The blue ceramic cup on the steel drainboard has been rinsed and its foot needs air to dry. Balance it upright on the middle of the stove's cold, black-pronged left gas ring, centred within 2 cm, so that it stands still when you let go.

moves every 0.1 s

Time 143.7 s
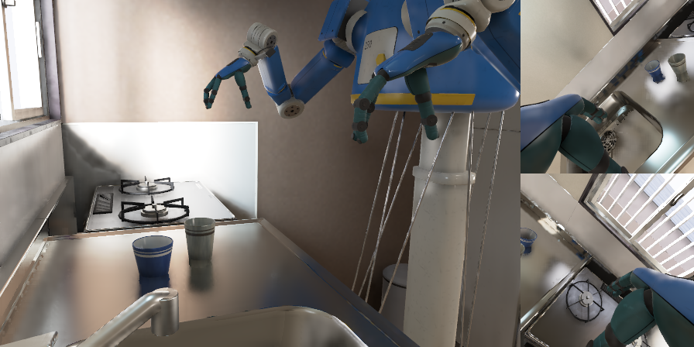C510 R475505551500600500404500473096t515488623i521606624m504606625e524502623 L548513394500600500596500527096t515512623i521394624m504394625e636506427

R501499501 L501499501
R501501501 L501501501
R501507501e500508500 L501507501e500508500
R501515501e500517500 L501515501e500517500
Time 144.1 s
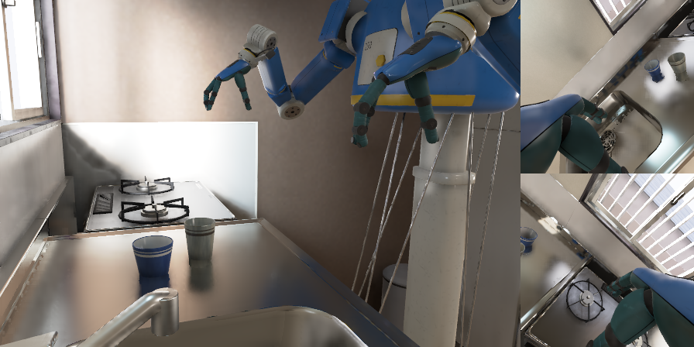C510 R475506551500600500404500473096t515488623i521606624m504606625e524503623 L548514394500600500596500527096t515512623i521394624m504394625e636507427

R501523501e501523500 L501522501e500523501
R500526501e503524501 L500526501e501524502
R501525501e502523501 L500524501e501523501
R501522501e501523501 L501522501e500523500
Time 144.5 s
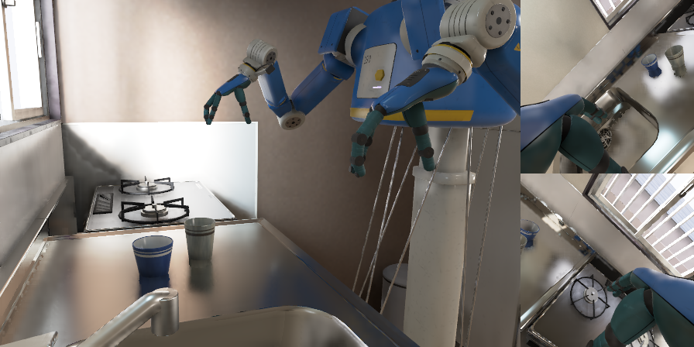C510 R475517551500600500404500473096t515488623i521606624m504606625e525512623 L548525394500600500596500527096t515512623i521394624m504394625e636516428

R501520501e499522500 L502519501e499523499
R501521501e500523500 L501521501e500523500
R501521501e500522500 L501521501e500522500
R501520501e500522500 L501520501e500522500
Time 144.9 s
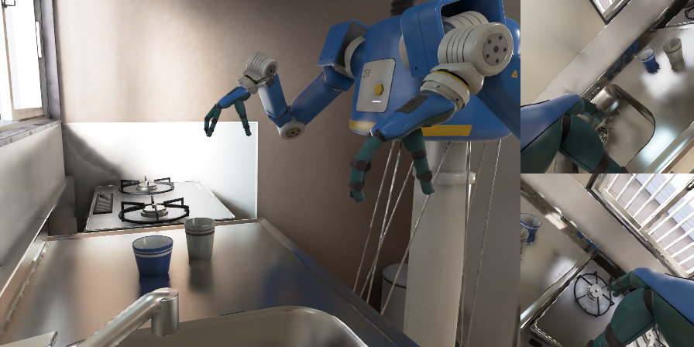C510 R475526551500600500404500473096t515488623i521606624m504606625e525521623 L548534394500600500596500527096t515512623i521394624m504394625e636525428

R501516501e497521499 L501516501e499521497
R501508501e495515498 L501508501e498515496
hold
hold
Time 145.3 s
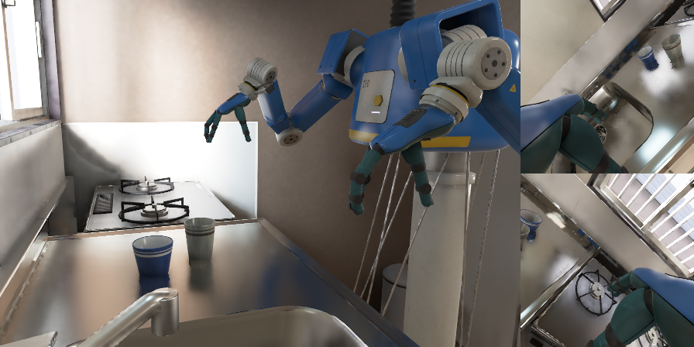C510 R475530551500600500404500473096t515488623i521606624m504606625e524527623 L548538394500600500596500527096t515512623i521394624m504394625e636532427

hold
L501499501
R501500501
B500502500
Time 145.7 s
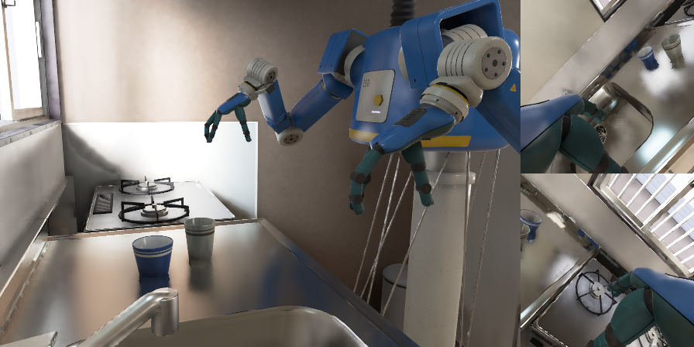C510 R475530551500600500404500473096t515488623i521606624m504606625e524527623 L548538394500600500596500527096t515512623i521394624m504394625e636531427

B499510500
B498524500
B497539500
B497551500
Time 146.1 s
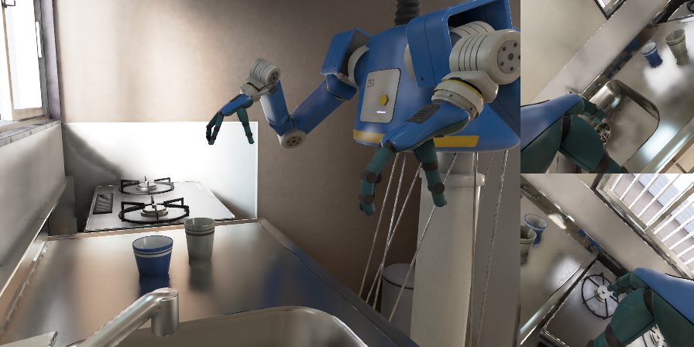C510 R479531542501600499404500473096t515488623i521606624m504606625e527527614 L551536386500600499596500527096t515512623i521394624m504394625e639531418

B496558500
B496559500
B496556500
B496548500
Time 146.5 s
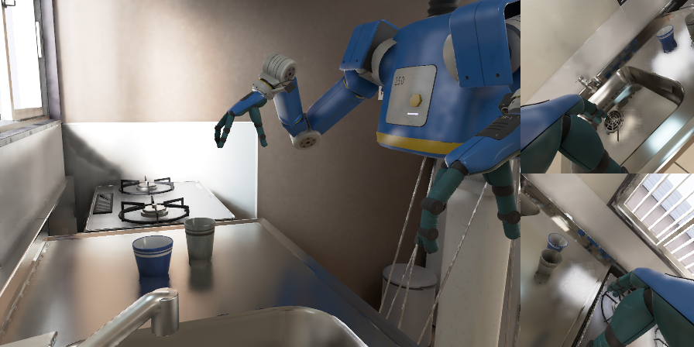C510 R488529514500600501404500473096t515488623i521606624m504606625e535527590 L561538358500600501596500527096t515512623i521394624m504394625e647531395

B497537500
B498523500
hold
hold
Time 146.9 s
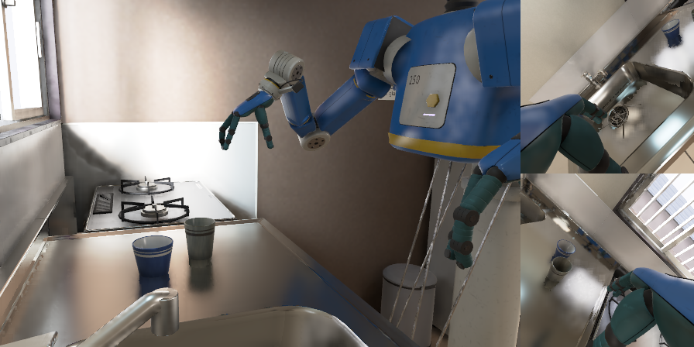C510 R491530507500600501404500473096t515488623i521606624m504606625e540527581 L564538351500600501596500527096t515512623i521394624m504394625e651531384

hold
hold
hold
hold
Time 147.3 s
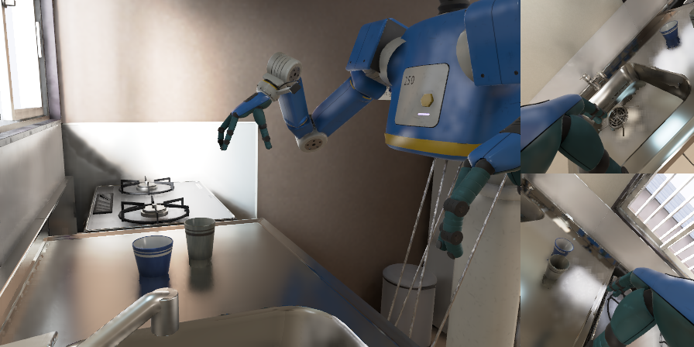C510 R490530510500600500404500473096t515488623i521606624m504606625e539527581 L563537353500600500596500527096t515512623i521394624m504394625e651531385

R497500489 L502500497
R491503484
R484506478 L500498502
R480508472
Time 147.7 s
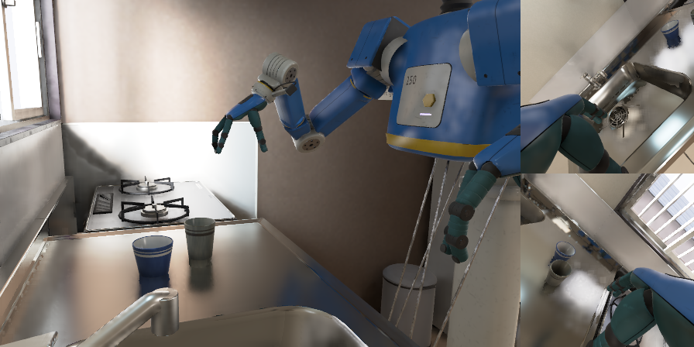C510 R487531503500600500404500473096t515488623i521606624m504606625e536527576 L563537352500600500596500527096t515512623i521394624m504394625e651531384

R476510464
R474510458
R472511456
R472512455
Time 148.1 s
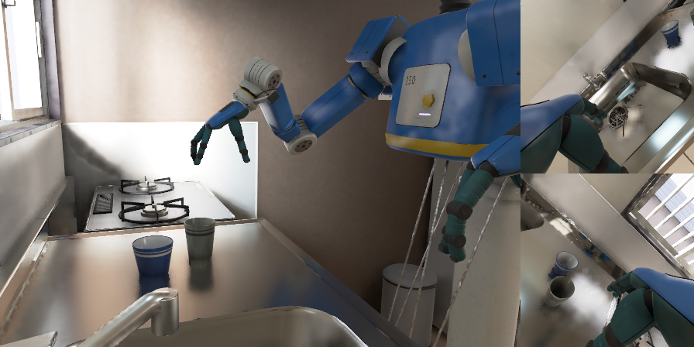C510 R475537485501600501404501473096t515488623i521606624m504606625e527527562 L563537352500600500596500527096t515512623i521394624m504394625e651531385

R472513455
R472513456
R472515456
R472516457
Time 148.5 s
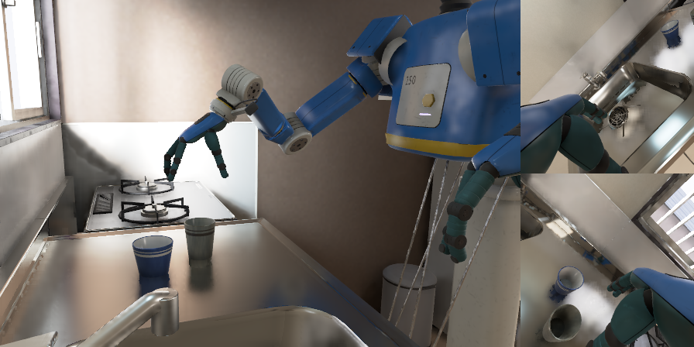C510 R464543467501600501404501473096t515488623i521606624m504606625e521525546 L563538352500600500596500527096t515512623i521394624m504394625e651531385

R471518457
R472519458
R474522460
R476524462
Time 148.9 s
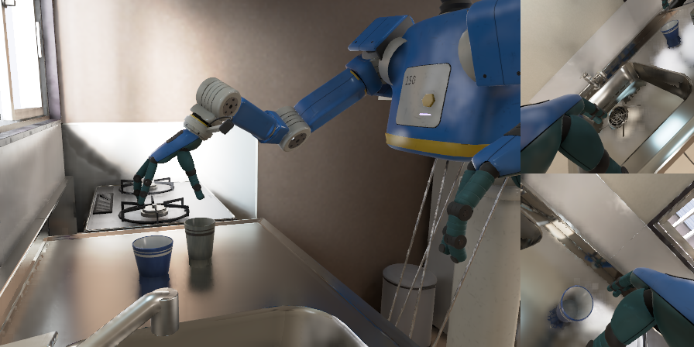C510 R453552449501600501404501473096t515488623i521606624m504606625e518520529 L563538352500600500596500527096t515512623i521394624m504394625e651531385

R480525470
R485524477
R490522487
R495518494
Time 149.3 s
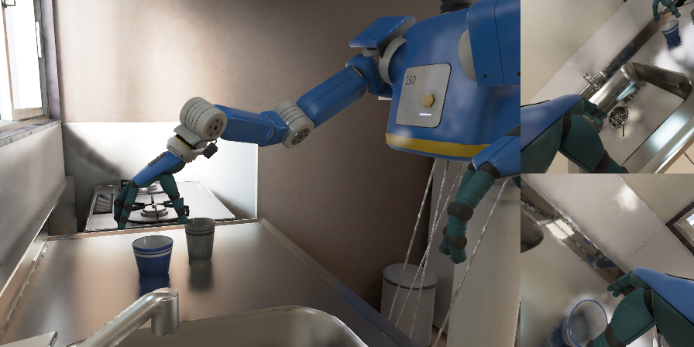C510 R447561441501600501404501473096t515488623i521606624m504606625e518517517 L563538352500600500596500527096t515512623i521394624m504394625e651531385

R498511499
hold
hold
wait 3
R501497502
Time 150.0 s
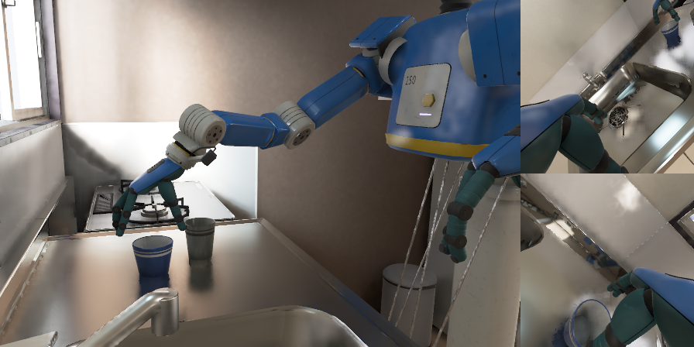C510 R447563440500600500404500473096t515488623i521606624m504606625e519517516 L563538352500600500596500527096t515512623i521394624m504394625e651531385

R501497503
R501497503
hold
hold
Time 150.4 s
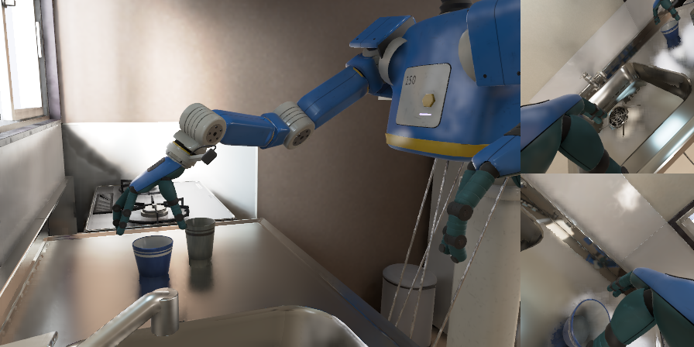C510 R447563441500600500404500473096t515488623i521606624m504606625e519517516 L563538352500600500596500527096t515512623i521394624m504394625e651531385

R500505503
R498513504
R498520504
R499522503
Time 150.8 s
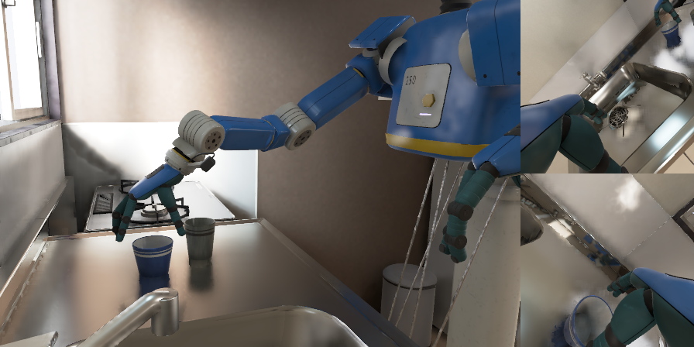C510 R446568441500600500404500473096t515488623i521606624m504606625e520518516 L563538352500600500596500527096t515512623i521394624m504394625e651531385

R501520502
R501515501
R501507501
hold
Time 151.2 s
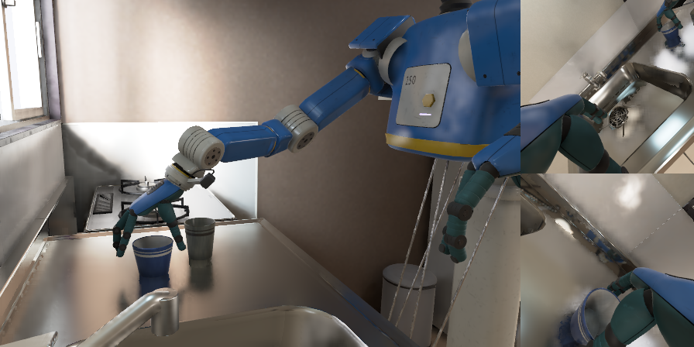C510 R446575442500600500404500473096t515488623i521606624m504606625e521519515 L563538352500600500596500527096t515512623i521394624m504394625e651531385

hold
hold
Rt500505501i500495501m500495500
hold
Ri500493501m500495500
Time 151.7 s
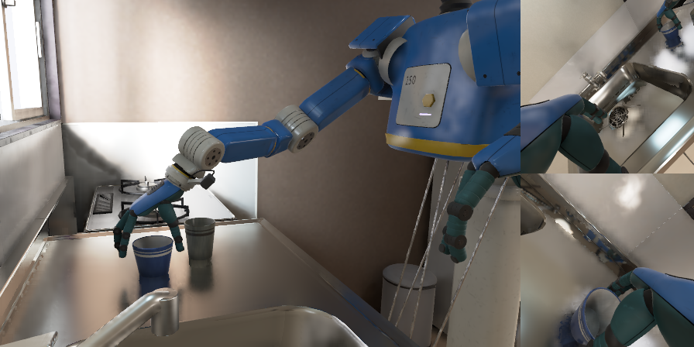C510 R446575442500600500404500473094t515492624i521601625m504602625e521520515 L563538352500600500596500527096t515512623i521394624m504394625e651531385

Rt500506500i500494500m500495500
Rt500506500m500495500
Rt500506500i500496500m500495500
Rt500506500i500495500m500495500
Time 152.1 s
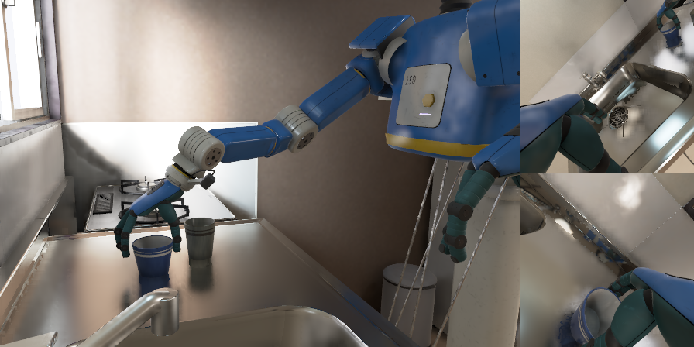C510 R446575442500600500404500473081t515499624i521594625m504596625e521520515 L563538352500600500596500527096t515512623i521394624m504394625e651531385

Rt500506500i500495500m500495500
Rt500506500i500496500m500495500
Rt500501500i500495500m500495500
Rt500499500i500495500m500495500
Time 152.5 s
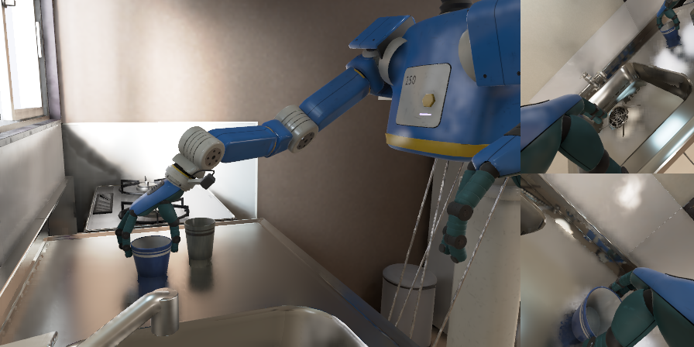C510 R446575442500600500404500473071t515503624i521589625m504590625e521520515 L563538352500600500596500527096t515512623i521394624m504394625e651531385

Ri500501500m500495500
Ri500502500m500495500
Rm500495500
Rm500495500
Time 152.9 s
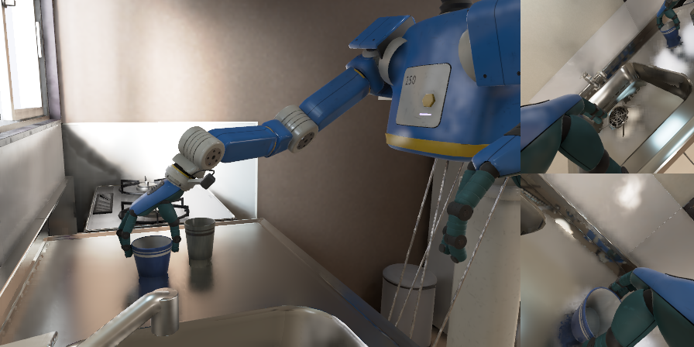C510 R446575442500600500404500473070t515502624i521590625m504584625e521520515 L563538352500600500596500527096t515512623i521394624m504394625e651531385

Rt500505500i500498500m500499500
Rt500511501i500494501m500499500
Rt500516500i500491500m500497499
R501495502m500495499
R501488502i500491500m500494499
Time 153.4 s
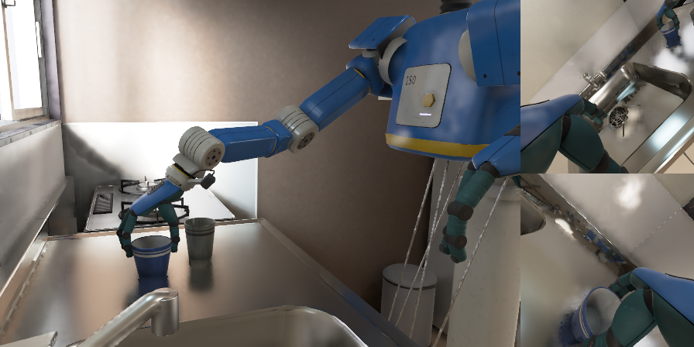C510 R446574442500600500404500473066t515505624i521588625m504585625e521520515 L563538352500600500596500527096t515512623i521394624m504394625e651531385

R500478502
R500469503e492491506
R499464508e490491510
R498464516500501500500e491493515
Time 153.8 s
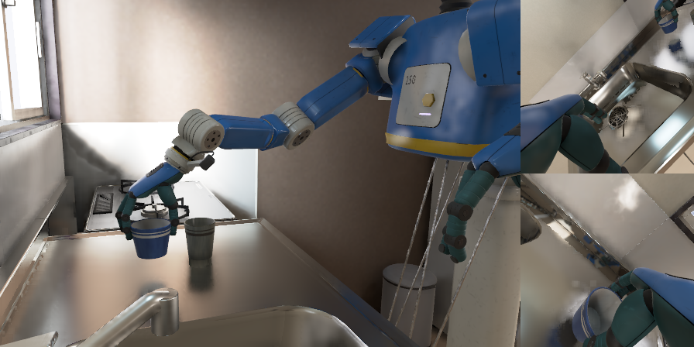C510 R445564443500600500404500473065t515506624i521586626m504585625e519517518 L563538352500600500596500527096t515512623i521394624m504394625e651531385

R495468527500502500500e492497521
R492473540500504500500
R489481550500505500500
R487486556500507500500
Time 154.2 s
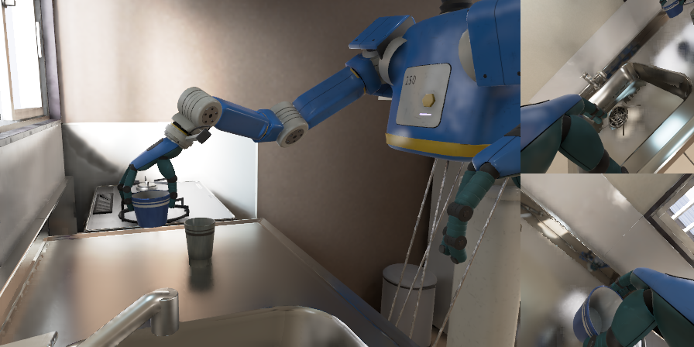C510 R442554457499600500402499478064t515506624i521586626m504585625e516518529 L563538352500600500596500527096t515512623i521394624m504394625e651531385

R487490557500508500500
R487493559500509500500
R487496559500510499500
R487498558500510500500
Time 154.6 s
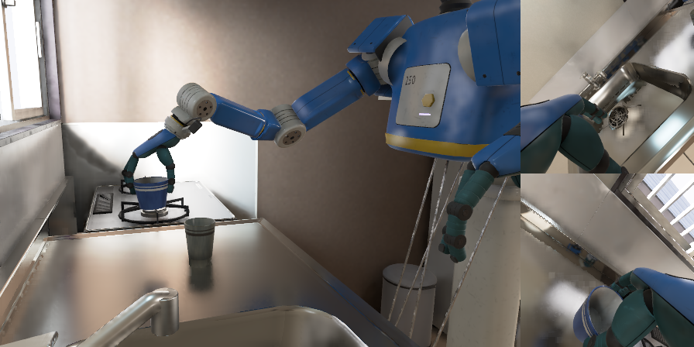C510 R436552479500600500401500490064t515506624i521586626m504585625e517519543 L563537352500600500596500527096t515512623i521394624m504394625e651531385

R486498558500510500500e502498530
R487500559501510500500e503497530
R487501559501510500500e504497527
R487503558500509500500e505497525
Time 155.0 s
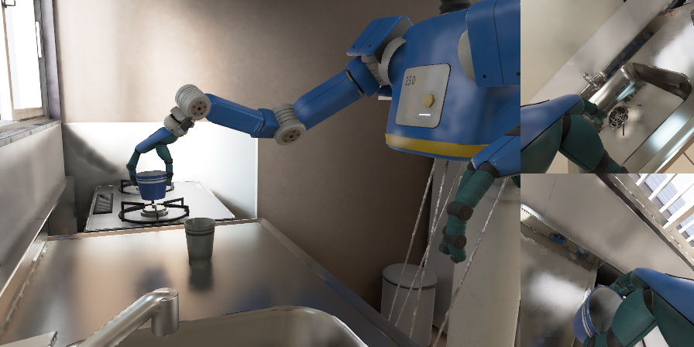C510 R430552503500600501400500504064t515506624i521586626m504585625e518519555 L563538352500600500596500527096t515512623i521394624m504394625e651532385

R487503557500509500500
R487504558500509500500
R487506557500507500500
R488508553500505501500
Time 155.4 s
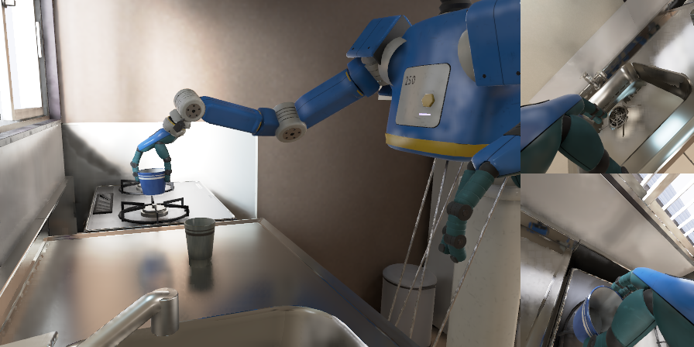C510 R425554525500600500401500515064t515506624i521586626m504585625e520518564 L563537352500600500596500527096t515512623i521394624m504394625e651531385

R490510546500504501500
R492511538
R494511527
R497511517
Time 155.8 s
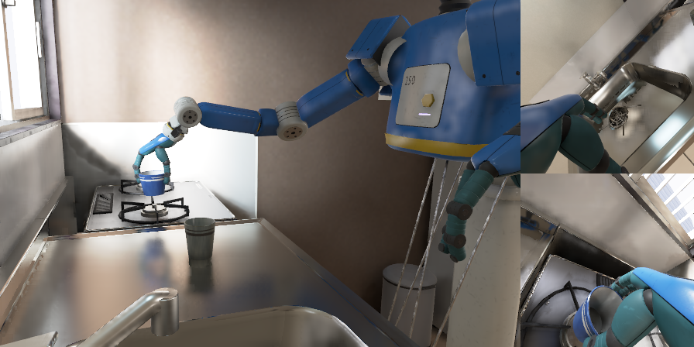C510 R420559541500600500402500518064t515506624i521586626m504585625e522517569 L563537353500600500596500527096t515512623i521394624m504394625e651531385

R500509509
R501504504
hold
hold
hold
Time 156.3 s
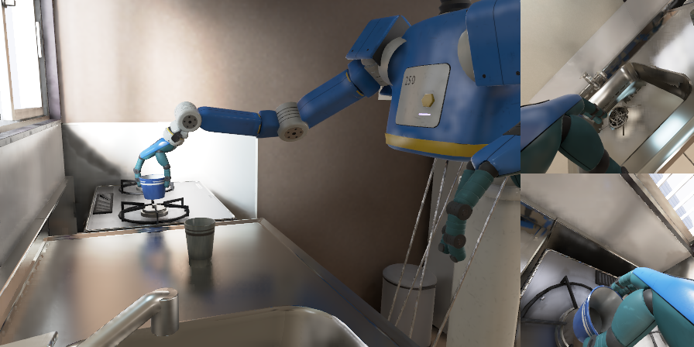C510 R420562543499600500402499518064t515506624i521586626m504585625e523518569 L563537352500600500596500527096t515512623i521394624m504394625e651531385

hold
R501498499
Rt501512500i499494500m500493499
R502498499
hold
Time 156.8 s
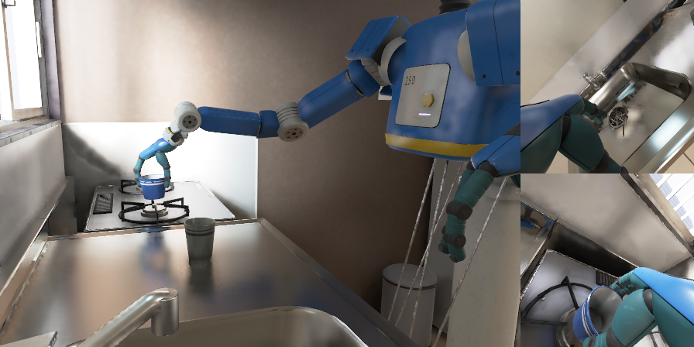C510 R420562542499600500402499518064t516506624i521586626m504585625e523518569 L563537352500600500596500527096t515512623i521394624m504394625e651531385

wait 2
R500499501
R500501501
R500503501
R501504501
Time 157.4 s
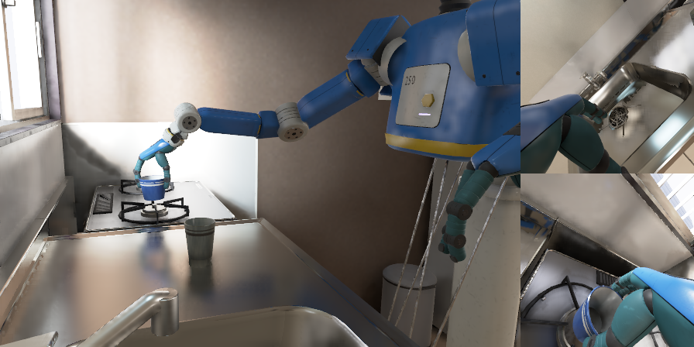C510 R420563542499600500402499518064t516506624i521586626m504585625e523518569 L563537352500600500596500527096t515512623i521394624m504394625e651531385

R500504502
R500504502
R500504501
R501504501
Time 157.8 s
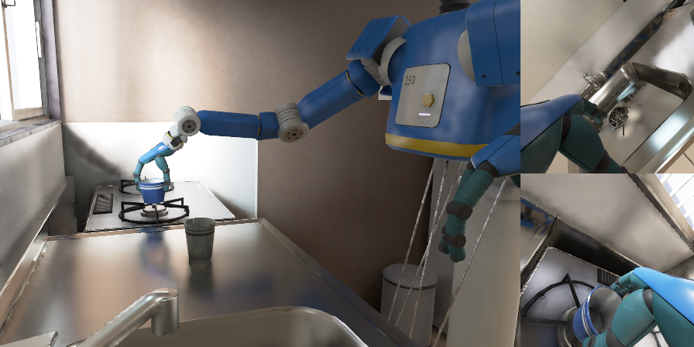C510 R420566543499600500402499518064t516506624i521586626m504585625e523518568 L563537352500600500596500527096t515512623i521394624m504394625e651531385

R501503501
R501502501
R501501500
R501501500
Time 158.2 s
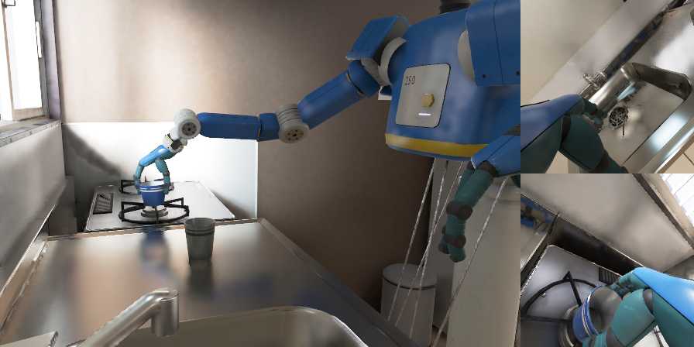C510 R420567543499600500402499518064t516506624i521586626m504585625e523519568 L563537352500600500596500527096t515512623i521394624m504394625e651531385

hold
R501498501
hold
hold
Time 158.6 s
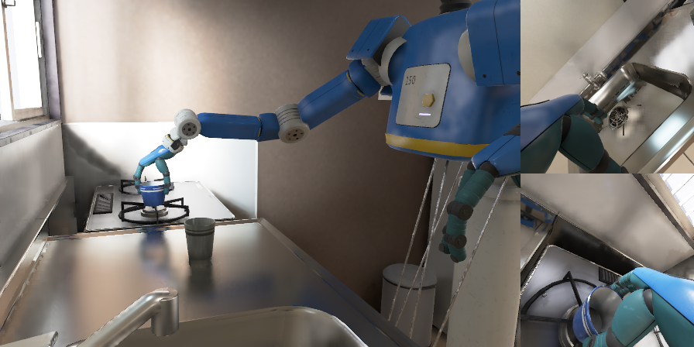C510 R420567543499600500402499518064t516506624i521586626m504585625e523519568 L563537352500600500596500527096t515512623i521394624m504394625e651531385

hold
Rt499512500m501494500
hold
Rt499510500i500496500m500495500
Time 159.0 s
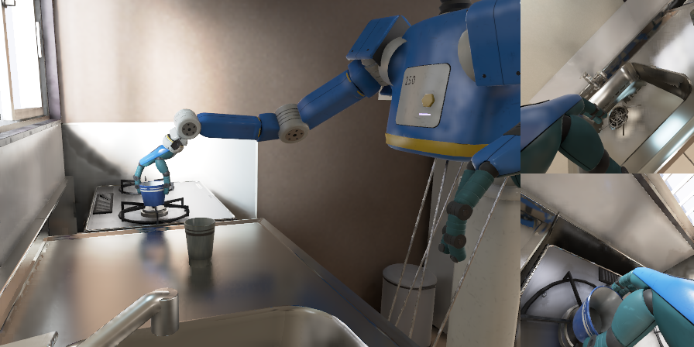C510 R420567543499600500402499518064t515506624i521586626m504585626e523519568 L563537352500600500596500527096t515512623i521394624m504394625e651531385

Rt500504500i500498500m500498499
Rt501499500i500501500m500501499
Rt501497500i500503500m500503500
Rt500495500i500505500m500505500
Rt500485500i500515500m500516500
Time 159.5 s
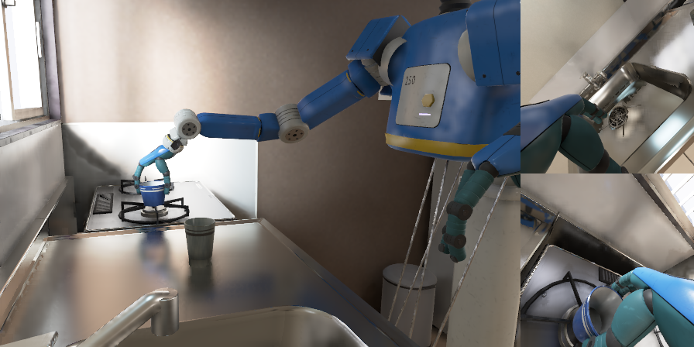C510 R420567543499600500402499518070t516503624i521589626m504588625e523519568 L563537352500600500596500527096t515512623i521394624m504394625e651531385

R501499501t500484499i500516499m500517500
Rt500490499i500510499m500512500
Rt500498499
Rt500501500
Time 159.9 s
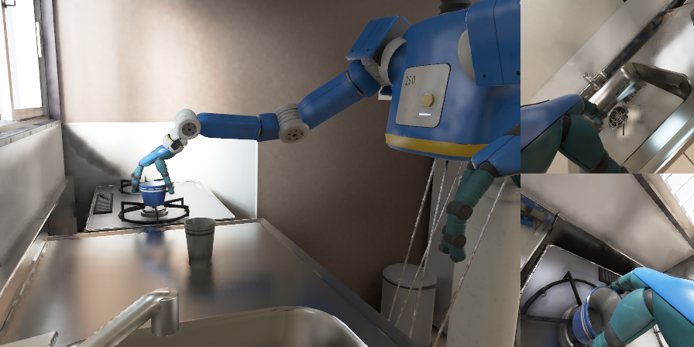C510 R420567543499600500402499518096t515489623i521604625m504604626e523519568 L563537352500600500596500527096t515512623i521394624m504394625e651531385

R501497500
R501489500
R501479500
R501466501
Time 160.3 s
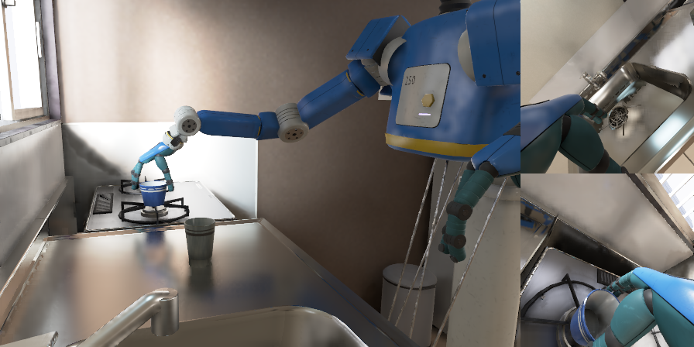C510 R420564543499600500402499518096t516490623i521604625m504604626e523518568 L563537352500600500596500527096t515512623i521394624m504394625e651531385

R503456500
R507449499
R513447498
R523455495
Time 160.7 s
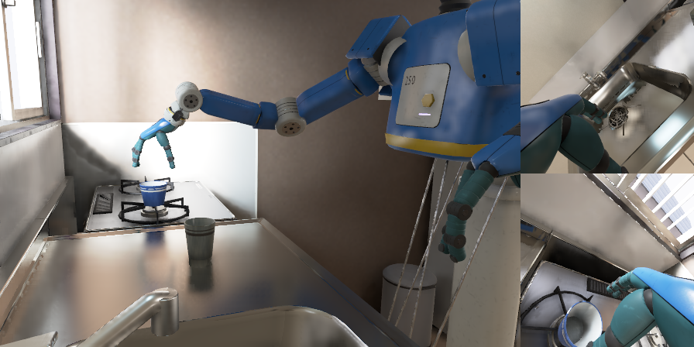C510 R422546542499600500402499518096t516490623i521604625m504604626e522514572 L563537352500600500596500527096t515512623i521394624m504394625e651531385

R531465493
R535477491
R532486492
R522493495
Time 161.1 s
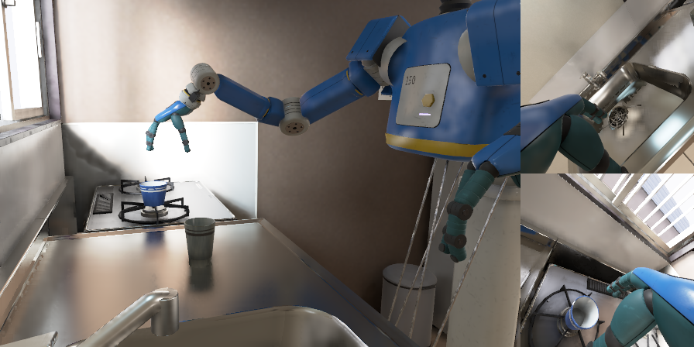C510 R434535539499600500402499518096t516490623i521604625m504604626e525514578 L563537352500600500596500527096t515512623i521394624m504394625e651531385

hold
hold
R500500500
hold
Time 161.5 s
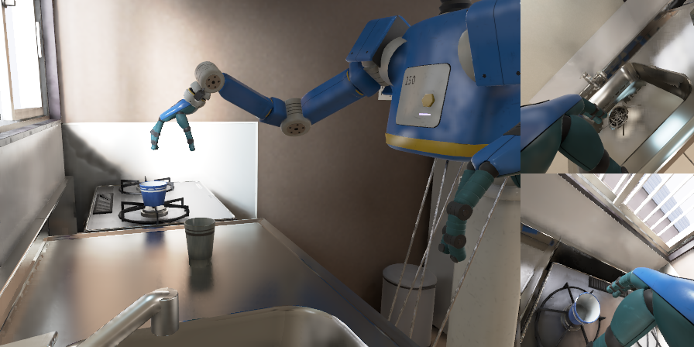C510 R436535539499600500402499518096t516490623i521604625m504604626e526515579 L563537352500600500596500527096t515512623i521394624m504394625e651531385

hold
hold
hold
hold
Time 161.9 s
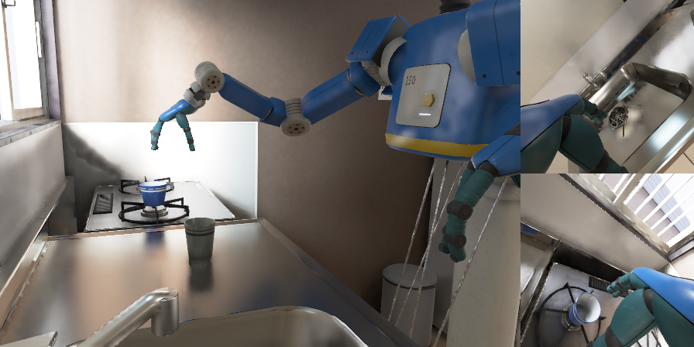C510 R436535539499600500402499518096t516490623i521604625m504604626e526515579 L563537352500600500596500527096t515512623i521394624m504394625e651531385

hold
hold
hold
hold
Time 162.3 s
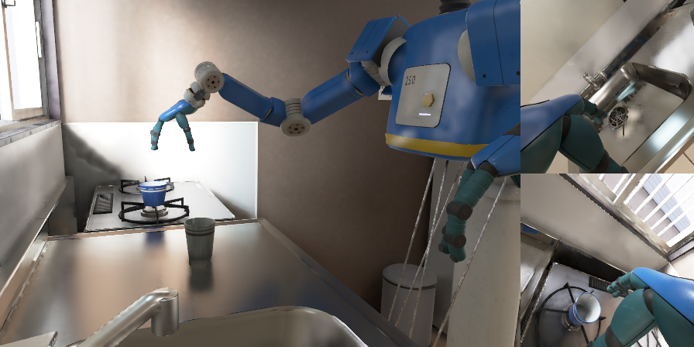C510 R436535539499600500402499518096t516490623i521604625m504604626e526515579 L563537352500600500596500527096t515512623i521394624m504394625e651531385

done
